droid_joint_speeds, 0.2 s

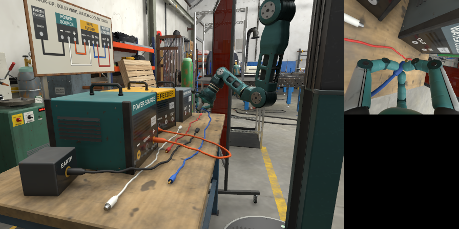R joints 43 -1 118 31 -98 52, 418 -243 104, 50 -49 -71, -26 -87 42, 12, tips 0 -15 136, 10 6 136, -14 8 136. Torso joints 714. Base. Camera 233 1003 344, 26 -94 -22, -96 -27 -1

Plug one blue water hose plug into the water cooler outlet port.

[0.37, 0.29, -0.40, 0.28, -0.34, -0.99, 1.00, 0.000, 0.000, 0.000, 0.000, 0.000, 0.000, 0.000, 0.000, 0.000, 0.000, 0.000, 0.000, 0.00]
